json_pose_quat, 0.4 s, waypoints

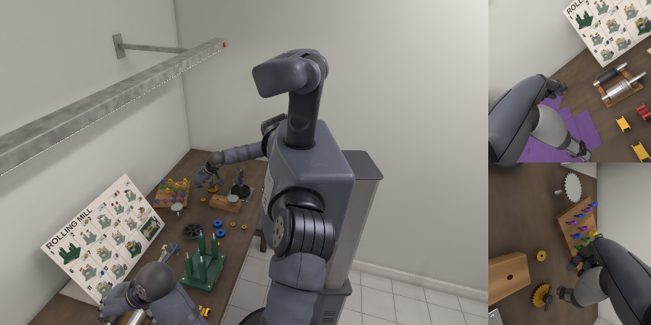R 373 -510 103, -12 -54 -83, 94 20 -27, 16, tips 15 26 125, 15 69 126, 6 44 74, -10 40 66, -21 39 60. L 455 239 289, 0 0 -100, -95 30 0, 96, tips 15 12 123, 21 -106 124, 4 -106 125, -13 -107 122, -28 -104 102. Base. Camera 190 622 981, -1 -84 -55, -100 0 1
{"right": {"position": [0.373, -0.510, 0.103], "rotation": [0.121, 0.573, 0.766, -0.264], "gripper": 0.016, "thumb": [0.015, 0.026, 0.125], "index": [0.015, 0.069, 0.126], "middle": [0.006, 0.044, 0.074], "ring": [-0.010, 0.040, 0.066], "little": [-0.021, 0.039, 0.060]}, "left": {"position": [0.455, 0.239, 0.289], "rotation": [0.001, -0.593, 0.806, -0.001], "gripper": 0.096, "thumb": [0.015, 0.012, 0.123], "index": [0.021, -0.106, 0.124], "middle": [0.004, -0.106, 0.125], "ring": [-0.013, -0.107, 0.122], "little": [-0.028, -0.104, 0.102]}, "base": [0.000, 0.000, 0.000]}

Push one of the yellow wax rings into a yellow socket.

{"right": {"position": [0.519, -0.512, 0.088], "rotation": [0.078, 0.550, 0.803, -0.216]}}
